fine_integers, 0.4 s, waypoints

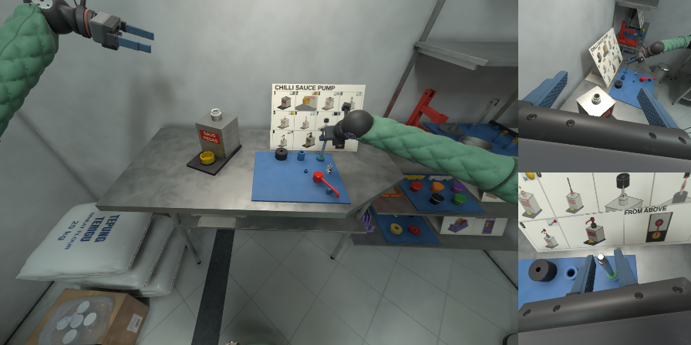R 829 -252 122, 73 12 -68, 16 -99 1, 30. L 812 361 454, 33 -89 -32, -94 -31 -13, 110. Base. Camera 146 4 541, 74 3 -67, 4 -100 0
82940,-25161,12165,-28124,-2325,-12365,2994,81166,36121,45365,16896,-13489,13287,11000,0,0,0

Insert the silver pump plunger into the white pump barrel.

82874,-25191,12407,-28119,-2326,-12358,0,81171,36101,45366,16897,-13501,13293,11000,3,-2,1
